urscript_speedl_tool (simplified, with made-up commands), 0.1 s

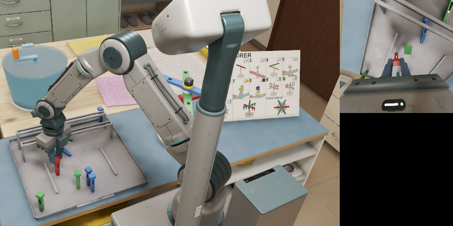R -286 992 1004, 0 100 0, 55 0 84, 21. Base. Camera 1901, 6 60 80, 99 -10 0

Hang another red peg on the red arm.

speedl(in_tool([-0.032, 0.089, -0.114, 0.04, -0.01, 0.09]), a=5)
rq_move(255)
set_base([0.000, 0.000, 0.00])
